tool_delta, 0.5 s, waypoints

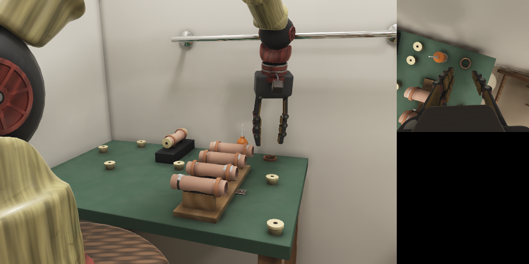R 189 256 903, 0 99 17, 100 1 -4, 50. Camera 336, -1 26 97, 100 2 0

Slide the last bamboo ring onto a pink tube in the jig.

R510509529497506507500
